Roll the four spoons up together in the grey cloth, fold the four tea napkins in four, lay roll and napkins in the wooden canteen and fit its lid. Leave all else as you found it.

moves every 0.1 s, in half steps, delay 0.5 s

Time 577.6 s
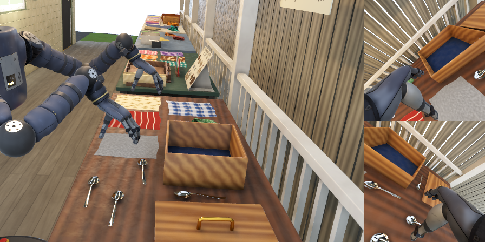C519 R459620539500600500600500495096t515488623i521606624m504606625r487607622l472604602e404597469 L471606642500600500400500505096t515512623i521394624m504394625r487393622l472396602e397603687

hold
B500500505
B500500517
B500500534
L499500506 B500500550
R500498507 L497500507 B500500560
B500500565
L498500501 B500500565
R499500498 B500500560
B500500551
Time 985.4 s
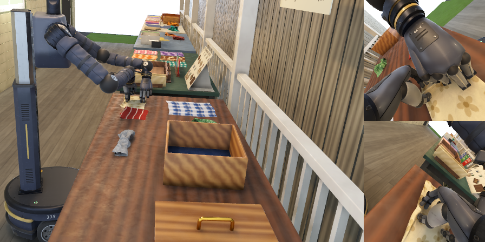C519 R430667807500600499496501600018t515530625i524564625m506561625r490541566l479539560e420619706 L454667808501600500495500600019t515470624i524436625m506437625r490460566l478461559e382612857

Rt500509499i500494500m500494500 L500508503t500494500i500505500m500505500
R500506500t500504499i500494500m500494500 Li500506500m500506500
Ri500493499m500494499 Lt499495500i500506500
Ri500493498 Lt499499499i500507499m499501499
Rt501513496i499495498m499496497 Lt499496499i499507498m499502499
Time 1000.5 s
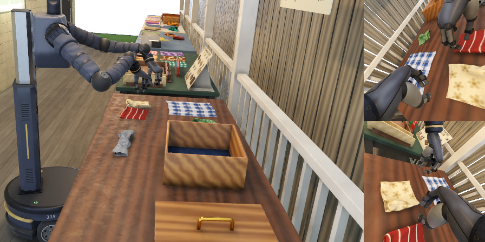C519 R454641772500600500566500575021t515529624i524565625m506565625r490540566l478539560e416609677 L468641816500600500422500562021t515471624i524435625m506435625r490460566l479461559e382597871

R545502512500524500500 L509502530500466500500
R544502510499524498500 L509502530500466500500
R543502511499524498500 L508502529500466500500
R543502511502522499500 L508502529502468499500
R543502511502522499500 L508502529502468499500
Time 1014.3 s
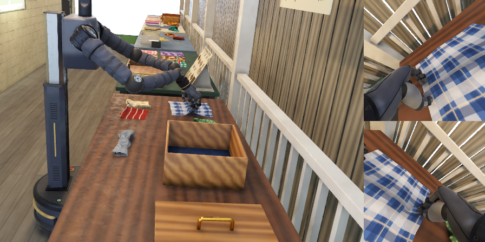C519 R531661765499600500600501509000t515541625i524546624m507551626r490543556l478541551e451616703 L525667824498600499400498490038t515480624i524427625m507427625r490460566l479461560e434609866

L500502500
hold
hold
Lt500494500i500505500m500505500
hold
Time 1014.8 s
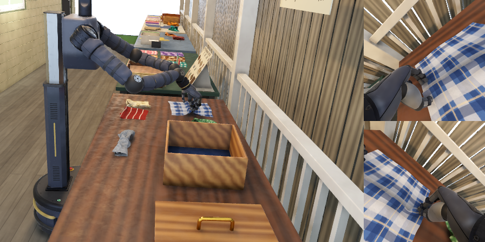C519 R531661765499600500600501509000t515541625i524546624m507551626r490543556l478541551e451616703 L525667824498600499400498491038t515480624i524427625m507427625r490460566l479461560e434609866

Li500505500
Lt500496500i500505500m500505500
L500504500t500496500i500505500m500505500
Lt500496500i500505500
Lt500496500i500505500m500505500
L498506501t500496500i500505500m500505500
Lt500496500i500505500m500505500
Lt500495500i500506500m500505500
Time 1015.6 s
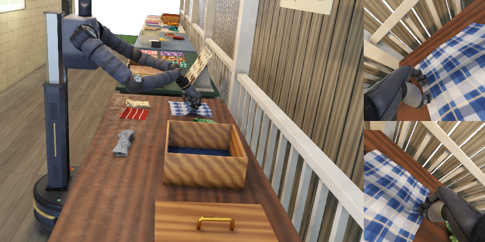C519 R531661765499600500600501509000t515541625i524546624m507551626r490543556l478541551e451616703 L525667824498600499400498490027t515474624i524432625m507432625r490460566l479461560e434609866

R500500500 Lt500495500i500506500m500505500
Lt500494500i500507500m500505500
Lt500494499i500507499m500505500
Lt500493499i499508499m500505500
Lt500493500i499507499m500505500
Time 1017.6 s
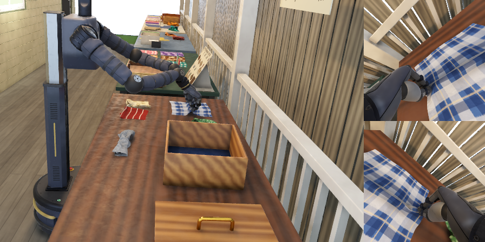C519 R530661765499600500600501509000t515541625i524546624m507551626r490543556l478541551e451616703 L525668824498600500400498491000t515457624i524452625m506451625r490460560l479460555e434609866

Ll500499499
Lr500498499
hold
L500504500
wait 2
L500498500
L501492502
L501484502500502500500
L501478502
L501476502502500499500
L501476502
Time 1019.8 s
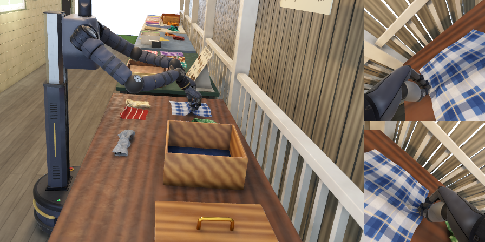C519 R531661765499600500600501509000t515541625i524546624m507551626r490543556l478541551e451616703 L525660824498600500400499491000t515457624i524450625m506450625r490459560l479460554e435607868

L502500489t500516501i502485501m500483501r500500502
L502500486t500524500i501477500m500475501r499500503l501502504
L501500484t500522500i501480500m500480500
L501500484i498487499r500500502l501501503
L502500486t500505500r500500502l500500502
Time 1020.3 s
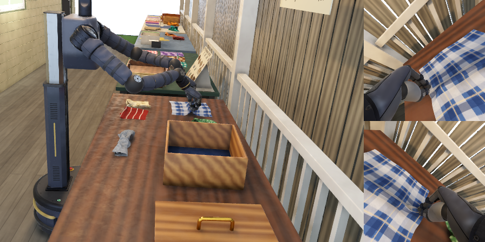C519 R531661765499600500600501509000t515541625i524546624m507551626r490543556l478541551e451616703 L525660824498600500400499491000t515457624i524449626m506450626r490458560l478459554e435607868

L502500486
L501500484r500501501
L501502484r500501501
L502504486
L502508489r500501501
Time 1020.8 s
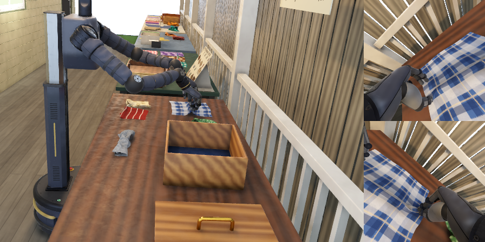C519 R531661765499600500600501509000t515541625i524546624m507551626r490543556l478541551e451616703 L526660820499600500400499491040t515481624i525426626m506425626r490458563l479461558e436607865

L501512492
L501514492
L501512494
L500514497
L500514500
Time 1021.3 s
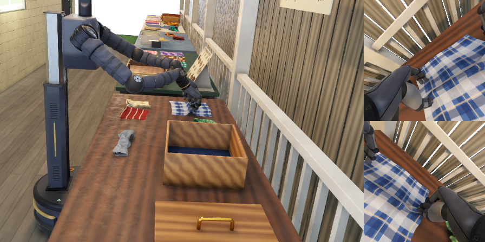C519 R531661765499600500600501509000t515541625i524546624m507551626r490543556l478541551e451616703 L526661816498600500400499491043t515483624i524424625m506424626r490459566l478461560e437608862

L500512500
L500510500
hold
L500502500
hold
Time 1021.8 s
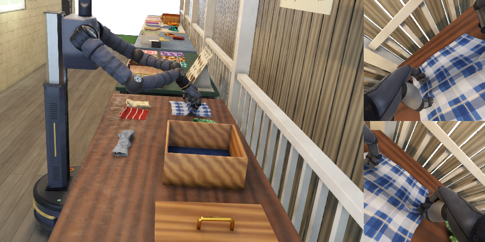C519 R531661765499600500600501509000t515541625i524546624m507551626r490543556l478541551e451616703 L527664815498600500400498491043t515483624i524424625m506424626r490460566l478461560e437609860

hold
L498500501498500501500
L498502501
L500504500
hold
L500502500
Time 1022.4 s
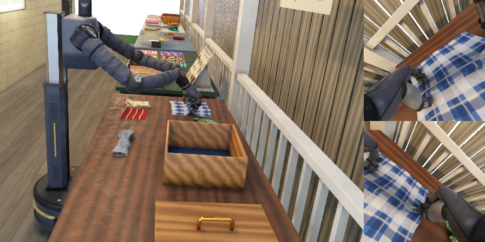C519 R531661765499600500600501509000t515541625i524546624m507551626r490543556l478541551e451616703 L527667815498600500400499491043t515483624i524424625m506424626r490460566l478461560e437610859

L500504500
hold
hold
L500504500
L498506501500500500500
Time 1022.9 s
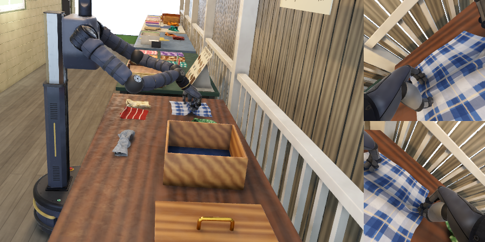C519 R531661765499600500600501509000t515541625i524546624m507551626r490543556l478541551e451616703 L527667815498600500400498491043t515483624i524424625m506424626r490460566l478461560e437610859

L497506500
Lm501499500
hold
hold
Lt500495500i500505500m500505500
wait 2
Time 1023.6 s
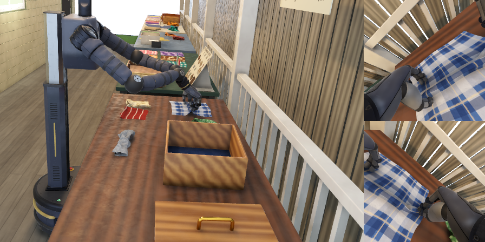C519 R530661765499600500600501509000t515541625i524546624m507551626r490543556l478541551e451616703 L527667815499600500400499491043t515483624i524424625m506424625r490460566l478461560e437610859

L498508501t499496500i500505500m500505500
Lt499496500i500505500m500505500
Lt500496500
Lt500496500i500505500m500505500
Lt500495500i500505500m500505500
Lt500495500m500505500
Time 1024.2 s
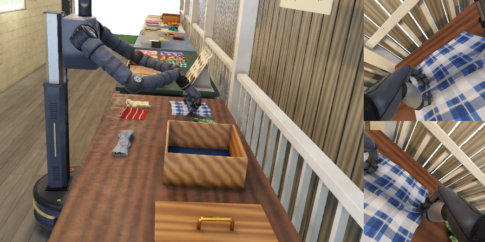C519 R530661765499600500600501509000t515541625i524546624m507551626r490543556l478541551e451616703 L527667814499600499400499491035t516478624i524428625m507429625r490460566l478461560e437611859

Lt500495500i500505500m500505500
Lt500495500i500505500m500505500
Lt500495500i500505500m500505500
Lt500495500i500505500m500505500
Lt500494500i500505500m500505500
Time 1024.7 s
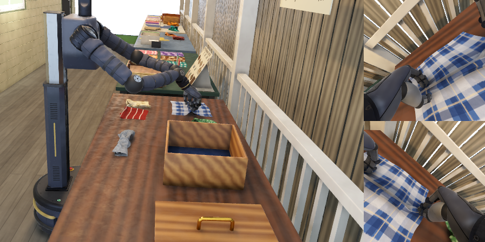C519 R530661765499600500600501509000t515541625i524546624m507551626r490543556l478541551e451616703 L527667814499600499400499491022t515472625i524434625m507437625r490460566l478461560e437611859

Lt500494500i500505500m500505500
L501506502t500493499i500505500m500505500
L501508502t500491499i500505500m500506500
Lt500496499i500506500m499506500
Li500506499m499506499
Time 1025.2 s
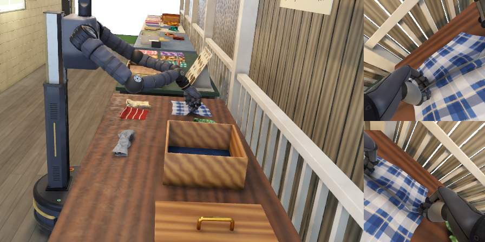C519 R530661765499600500600501509000t515541625i524546624m507551626r490543556l478541551e451616703 L527667814499600499400499491010t515467625i524441625m507444625r490460566l478461560e437611859

Li499507498m499501499
Lt501488497i498504498m500504498r500500499
Lt502482494i498505497m499507496r500500497l501500497
Lt502477492i497508496m499509495
Lr500500497
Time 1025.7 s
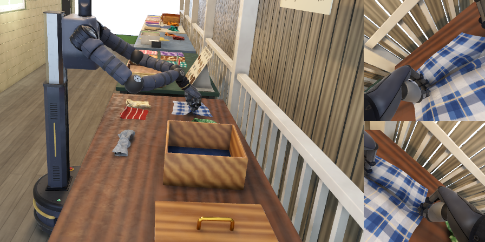C519 R530661765499600500600501509000t515541625i524546624m507551626r490543556l478541551e451616703 L527667814499600499400499491000t515463625i524447626m507450626r490460566l478461560e437610859

Lr500500497l501500497
hold
Lr500500497
Lr500500497l500500498
Ll500500498
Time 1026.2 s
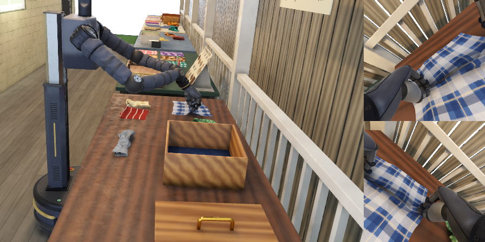C519 R530661765499600500600501509000t515541625i524546624m507551626r490543556l478541551e451616703 L527667814499600499400499491000t515462625i524449625m506450626r490460564l479461557e437610859

Lr500499497l500499498
hold
L498510501l500499499
Lr500499499l500499499
hold
L500508503r500499499l500499499
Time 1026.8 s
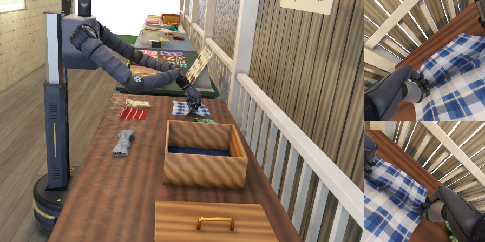C519 R530661765499600500600501509000t515541625i524546624m507551626r490543556l478541551e451616703 L527667814499600499400499491000t515461625i524448625m506450626r490460559l479461553e437610859

Lr499499499l500499499
hold
Lr499498499
hold
L498510501
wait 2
R501496502 L500502503
R503492500 L500494503
R502486499 L500482500
R499482498500502500500 L500470500
R499478498 L498464501
R500476500 L498460501502502499500
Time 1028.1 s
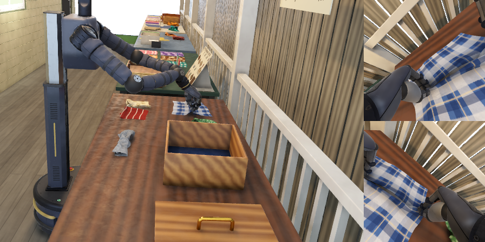C519 R530660765499600500600501509000t515541625i524546624m507551626r490543556l478541551e451616703 L527667814499600500400499491000t515461625i524448625m506450626r489457556l478458551e437610859

R502474499 L503458500
R504472499500502500500 L504458499
R507470500 L506458501
R507468500 L508456501
R508464501 L508458501
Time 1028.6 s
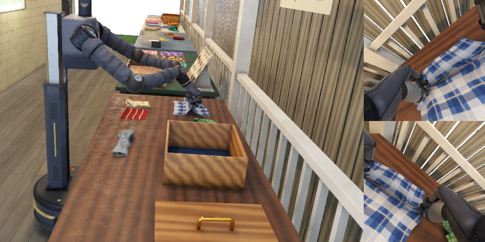C519 R531656765499600500600501509000t515541625i524546624m507551626r490543556l478541551e452615703 L526661815499600500400499491000t515461625i524448625m506450626r489457556l478458551e437609861

R511464502 L510460500
R513464501 L513458501e513474501
R514462500 L516460501
R514464502 L516462501499500498500
R514466502 L513464501
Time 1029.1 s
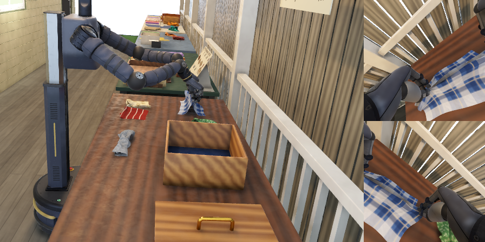C519 R532648765499600500600501508000t515541625i524546624m507551626r490543556l478541551e454612703 L528649815499600500400499492000t515461625i524448625m506450626r489457556l478458551e439604862

R510472500499500498500 L511470502
R509476499 L510476500
R507482500 L507482500
R506486501 L504488499
L503492500
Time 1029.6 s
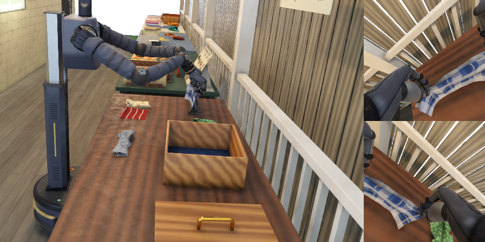C519 R536637765499600500600501508000t515541625i524546624m507551626r490543556l478541551e457607705 L532638815499600500400499492000t515461625i524448625m506450626r489457556l478458551e443598862

L501496502502500499500
hold
hold
hold
hold
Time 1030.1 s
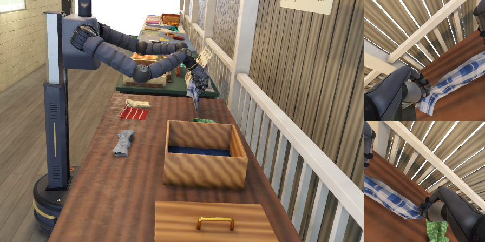C519 R538632765500600500600500508000t515541625i524546624m507551626r490543556l478541551e459603707 L534633815499600500400499492000t515461625i524448625m506450626r489457556l478458551e444595860

hold
hold
hold
hold
hold
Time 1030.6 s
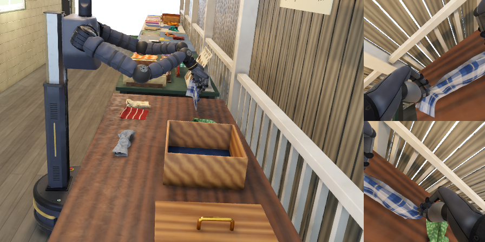C519 R538632765500600500600500508000t515541625i524546624m507551626r490543556l478541551e459603707 L534632815500600500400500492000t515461625i524448625m506450626r489457556l478458551e444595860

R497506500501500494500 L497508500501500494500
R494514499502500486500 L494514499501500487500
R492522499502502482500e484522474 L492520499500500483500
R492526499502502479500 L490526500502500479500
R489532498503500473500 L487534499503500473500
R483538497503500470500 L483536497502502469500
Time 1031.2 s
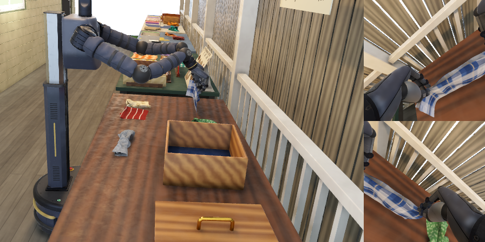C519 R538632765500600500600500508000t515541625i524546624m507551626r490543556l478541551e459603707 L534632815500600500400500492000t515461625i524448625m506450626r489457556l478458551e444595860

R473534497502500469500 L474534499502502469500
R466528497502500472500 L466528497502500472500
R462522498501500477500 L460522496501500477500e462530522
R459516498502500482500 L459516498500500483500
R458512496502500489500 L459512498501500487500
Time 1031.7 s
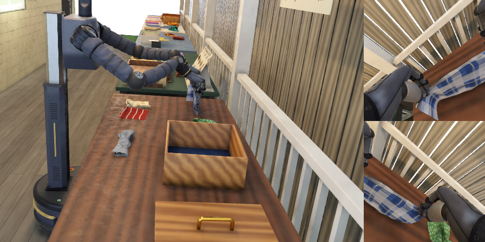C519 R536640765521598502597479507000t515541625i524546624m507551626r490543556l478541551e454611700 L532640815521598502403521493000t515461625i524448625m506450626r489457556l478458551e438603865

R456510497503500493500 L458510496500500493500
R458508496499500496500 L458508496499500496500
R459508498499500496500 L459506498500500497500
R459508498e481508484 L459506498
R458508496 L459508498502500499500
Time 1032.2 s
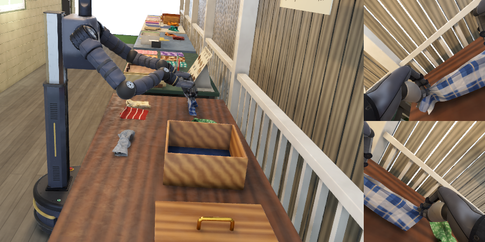C519 R527646764543590503590457506000t515541625i524546624m507551626r490543556l478541551e443621693 L523646815542591503410542493000t515461625i524448625m506450626r489457556l478458551e427613872

R460508496499500498500 L459510498500500497500
R459514498 L459512498e479508512
R462516498500500497500 L462516498e481506511
R463520497 L463520497502500499500e479510508
R463522497 L465522496500500497500e477512506
